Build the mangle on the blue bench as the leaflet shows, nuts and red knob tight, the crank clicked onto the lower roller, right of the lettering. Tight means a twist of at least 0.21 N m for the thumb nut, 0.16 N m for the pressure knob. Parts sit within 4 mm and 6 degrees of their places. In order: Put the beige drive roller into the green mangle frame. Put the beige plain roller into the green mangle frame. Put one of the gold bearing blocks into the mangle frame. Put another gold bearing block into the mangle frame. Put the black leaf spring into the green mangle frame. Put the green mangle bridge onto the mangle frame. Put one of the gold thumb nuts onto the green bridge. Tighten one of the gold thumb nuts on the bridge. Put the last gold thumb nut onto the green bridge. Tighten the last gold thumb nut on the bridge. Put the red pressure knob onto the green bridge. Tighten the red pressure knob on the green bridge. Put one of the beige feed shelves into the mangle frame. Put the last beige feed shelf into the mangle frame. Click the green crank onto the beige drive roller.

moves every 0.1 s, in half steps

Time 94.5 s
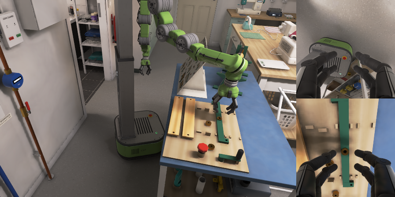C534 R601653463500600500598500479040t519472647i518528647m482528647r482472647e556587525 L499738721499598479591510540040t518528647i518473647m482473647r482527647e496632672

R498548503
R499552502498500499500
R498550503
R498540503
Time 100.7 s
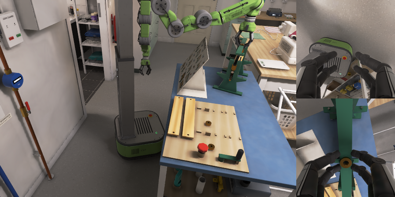C534 R657605578500600500588500452020t518482646i518519646m482519646r482482646e584567577 L499738721499598479591510540040t518528647i518473647m482473647r482527647e496632672

hold
R494492498
hold
R494492498
hold
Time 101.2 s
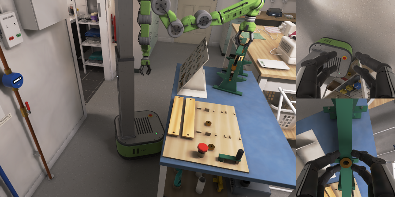C534 R657605578500600500588500452020t518482646i518519646m482519646r482482646e583567577 L499738721499598479591510540040t518528647i518473647m482473647r482527647e496632672

hold
hold
R496496502498502499500
R496502499
R496506499
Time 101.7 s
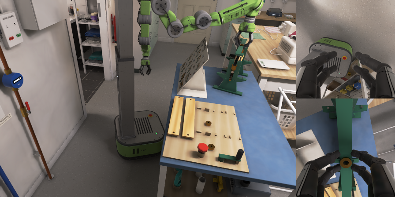C534 R657606578500600500588500452020t518482646i518519646m482519646r482482646e583568577 L499738722499598479591510540040t518528647i518473647m482473647r482527647e496632672

R496506499
R497504500
R496504499
R496502499
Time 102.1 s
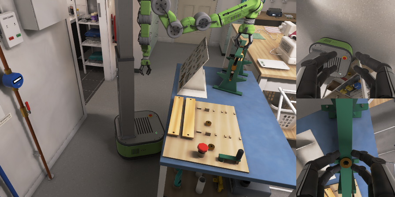C534 R657609578500600500588500452020t518482646i518519646m482519646r482482646e583570577 L499738721499598479591510540040t518528647i518473647m482473647r482527647e496632672

R496500499t501539476i499449460r499550461
hold
hold
hold
R497500500
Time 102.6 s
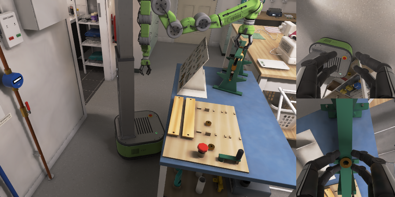C534 R657610578500600500588500452020t519482646i518519646m482519646r482482646e583571577 L499738721499598479591510540040t518528647i518473647m482473647r482527647e496632672

R497508500
R496514499
R496514499
R496510499
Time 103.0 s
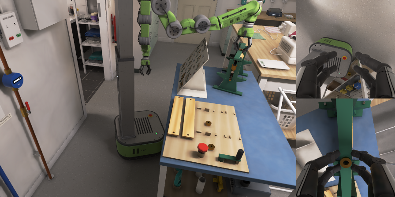C534 R657614578500600499588500452020t519482646i518519646m482519646r482482646e583574577 L499738721499598479591510540040t518528647i518473647m482473647r482527647e496632672

R496502502
hold
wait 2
R496498499t500521491i500469485m500469485r500530485
Rt501500500i500499500m500499500r500501500
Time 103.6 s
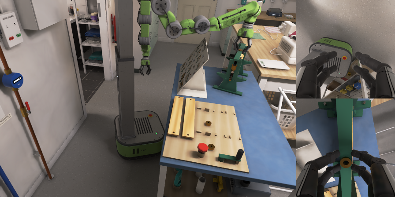C534 R657615578500600500588500452021t519482646i518519646m482519646r482482646e583575577 L499738721499598479591510540040t518528647i518473647m482473647r482527647e496632672

Rt500499500i500501500m500501500r500499500
Rt500499500i500501500m500501500r500499500
Rt500499500i500501500m500501500r500499500
Rt500498500i500501500m500501500r500498500
Rt499491500i500507500m500507500r500491500
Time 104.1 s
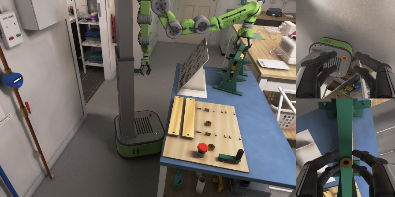C534 R657614578500600500588500452028t519479646i518523647m482523647r482479646e583575577 L499738722499598479591510540040t518528647i518473647m482473647r482527647e496632672

Ri500508500m500508500
Rt499494500i500506500m500506500
hold
R497490498500498500500
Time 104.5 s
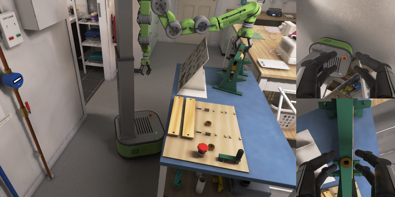C534 R657614578500600500588500452042t518471647i518529647m482529647r482471646e583575577 L499738722499598479591510540040t518528647i518473647m482473647r482527647e496632672

R495472494500494500500
R488460479500486500500
R478458462500472500500
R464466440500458500500
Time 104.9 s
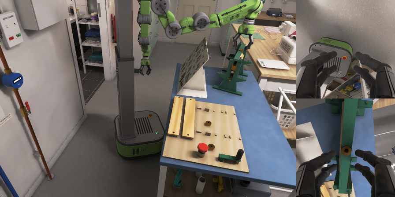C534 R654607572500600499594499465042t518471647i518529647m482529647r482471646e581570575 L499738722499598479591510540040t518528647i518473647m482473647r482527647e496632672

R455478422500444500500e457472467 Le500498500
R447490409500434500500t500502500i500497500m500497500r500503500e455484463
R445494405499428502500t500509498i500486497m500486497r500513497e458498463
R443498404499426502500t500502499i500496499m500496499r500503499e463506462
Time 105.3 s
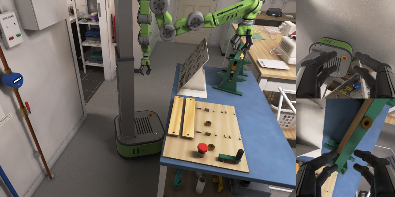C534 R643605553502600500599499513031t518476646i518523646m482523646r482477645e572567567 L499738721499598479591510540040t518528647i518473647m482473647r482527647e496631672

R444500402499426502500t500499500i500501500m500501500r500499500e466506461
R446506403499428502500e468508463
R445514405499430502500t500498501e472512463
R445524408499430502500r500499501e473516466
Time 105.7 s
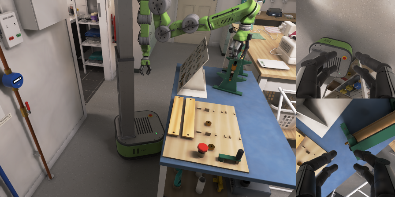C534 R632607533501600500580499560037t518473646i518527646m482527646r482473646e564570559 L499738721499598479591510540040t518528647i518473647m482473647r482527647e496632672

R447532409499432502500e474522467 Le502498501
R449540410499434502500e476524468
R449544413499434502500e476520468
R449546413499434502500
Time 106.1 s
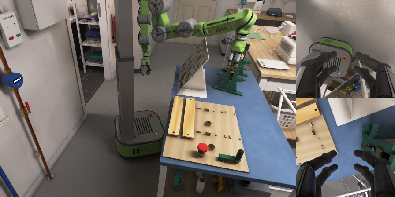C534 R622616515500600501542499591038t518473646i518527646m482527646r482473647e559574553 L499738721499598479591510540040t518528647i518473647m482473647r482527647e496632672

R449544413498434499500
R449546413498434499500e481526467 Le500498500
R448546414498434499500
R449544413498434499500
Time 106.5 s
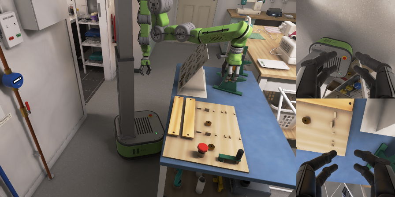C534 R612626496501600501495499600038t518473646i518527646m482527646r482473647e555578545 L499738721499598479591510540040t518528647i518473647m482473647r482527647e496631672

R449544413497434500500
R451544414497436500500
R450544415498436499500e490512456
R448544414498434499500e491520454 Le502500501
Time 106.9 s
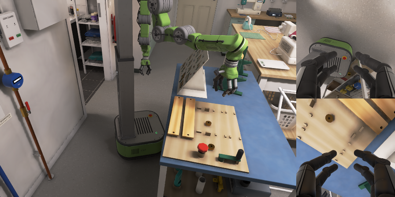C534 R603634480500600501456499590038t518473646i518527646m482527646r482473647e552580536 L499738721499598479591510540040t518528647i518473647m482473647r482527647e496632672

R449544413498434499500e490518451
R449542413498434499500e492516448 Le500496503
R449544413498434499500e491512447
R453540418497438498500e491506450 Le500496503
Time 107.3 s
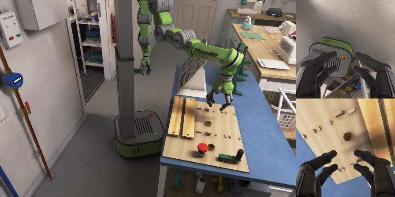C534 R591645459499600502416498554038t518473646i518527646m482527646r482473647e551582525 L499738721499598479591510540040t518528647i518473647m482473647r482527647e496632672

R457536428497446498500e492504453
R468526445496458499500e494500464 Le500496503
R477518464497470500500e496498475
R488506479498482499500
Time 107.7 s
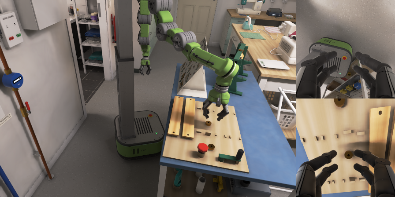C534 R585651448499600501404499528038t518473646i518527646m482527646r482473647e550582516 L499738721499598480591510540040t518528647i518473647m482473647r482527647e496631672

hold
hold
hold
R499498502
hold
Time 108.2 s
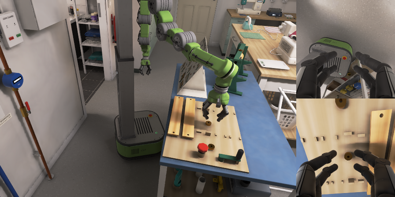C534 R585651448500600501404499527038t518473646i518527646m482527646r482473647e549582515 L499738721499598479591510540040t518528647i518473647m482473647r482527647e496632672

hold
R502500501
hold
hold
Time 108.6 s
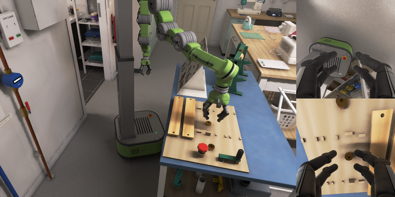C534 R585651447500600501404499527038t518473646i518527646m482527646r482473647e550581515 L499738721499598479591510540040t518528647i518473647m482473647r482527647e496632672

hold
hold
B497493500
B491480500
R497500498 B484466500
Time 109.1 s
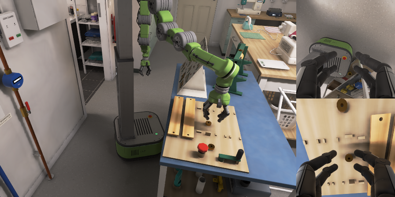C534 R585650444500600500404500527038t518473646i518527646m482527646r482473647e549581511 L498738717499598479591510540040t518528647i518473647m482473647r482527647e495632668

R494506488500500500500 B480457500
B478453500
R499504492 B479456500
B483464500
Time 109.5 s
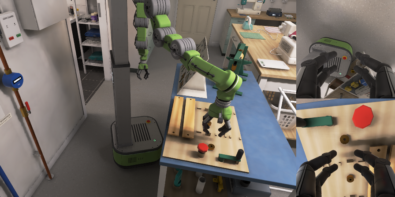C534 R579653420500600501404499527038t518473646i518527646m482527646r482473647e544582492 L493737695499598480591509540040t518528647i518473647m482473647r482527647e491632648

B489476500
hold
hold
hold
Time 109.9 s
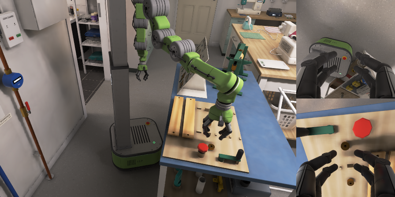C534 R579651418500600500404499527038t518473646i518527646m482527646r482473647e543582486 L492738692499598479591510540040t518528647i518473647m482473647r482527647e490632643

hold
hold
hold
hold
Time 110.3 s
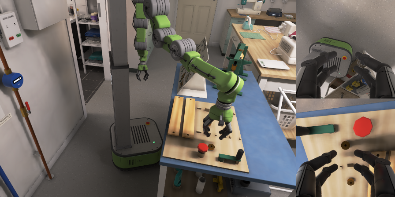C534 R579651418499600500404499527038t518473646i518527646m482527646r482473647e543582485 L492738692499598479591510540040t518528647i518473647m482473647r482527647e490632642

hold
hold
hold
R498500503
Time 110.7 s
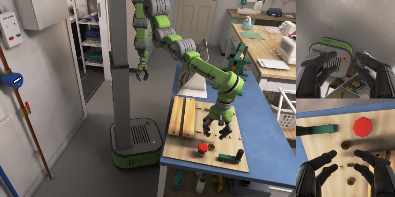C534 R579651418499600500404499527038t518473646i518527646m482527646r482473647e543582486 L492738692499598479591510540040t518528647i518473647m482473647r482527647e490632642

R499516502500504500500
R500532500500508500500
R500546503498508499500
R500550503498506499500
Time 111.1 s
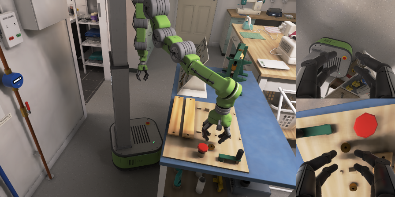C534 R579659418499600500405499531038t518473646i518527646m482527646r482473647e544584485 L492737691499598480591510540040t518528647i518473647m482473647r482527647e490632642

R499548504498504499500
R500538503
R498526503
R497514500
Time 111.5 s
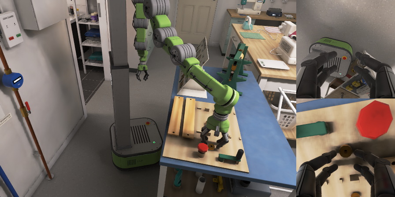C534 R579666418500600500405500532038t518473646i518527646m482527646r482473647e544587485 L492738692499598479591510540040t518528647i518473647m482473647r482527647e490632642

hold
hold
hold
R499500502
R498502499
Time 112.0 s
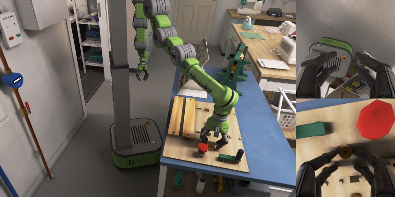C534 R579667418500600500405500532038t518473646i518527646m482527646r482473647e544588485 L492738691499598479591510540040t518528647i518473647m482473647r482527647e490632642

hold
hold
hold
Rt500505500i500495500m500495500r500506500
Rt500511500i500490500m500490500r500510500
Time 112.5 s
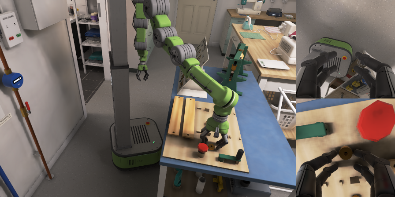C534 R579668418500600500405500532034t518475646i518525646m482525646r482475647e544588484 L492738691499598479591510540040t518528647i518473647m482473647r482527647e490632642

Rt500503499i500496499m500495499r500505499
Rt500507498i500489497m500489497r500511497
Rt500510496i500484494m500485494r500515494
Ri500484495r500515495
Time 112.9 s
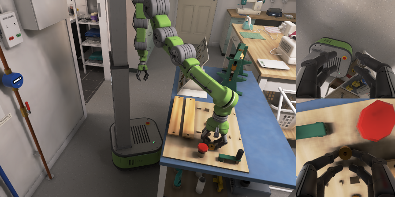C534 R579668418500600500405500532024t518480646i518520645m482514644r482486644e544588485 L492738691499598479591510540040t518528647i518473647m482473647r482527647e490632642

Rt500511497m500490497
Rt500511497i500484495
hold
Rt500511496
hold
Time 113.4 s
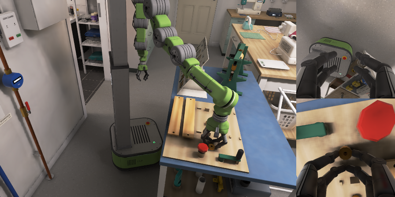C534 R579668418500600500405500532023t518480646i518519646m482507642r482493642e544588485 L492738691499598479591510540040t518528647i518473647m482473647r482527647e490632642

R499490502
R499478502
R499462504
R502450511500496500500
